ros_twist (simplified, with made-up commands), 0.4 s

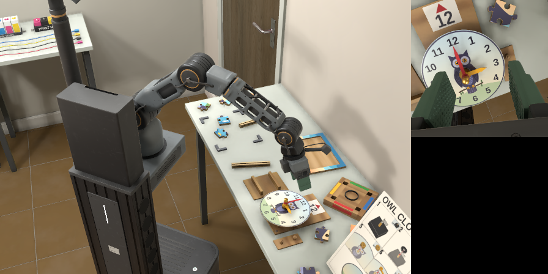R 54 -601 183, -1 -30 -95, -79 -58 19, 60. Base. Camera -1101 -866 1265, 70 37 -61, 44 -90 -3

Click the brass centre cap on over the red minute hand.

twist: {linear: {x: -0.001, y: -0.002, z: 0.002}, angular: {x: -0.01, y: -0.02, z: 0.00}}
gripper: {position: 0.060}
cmd_vel: {linear: {x: 0.000, y: 0.000}, angular: {z: 0.000}}
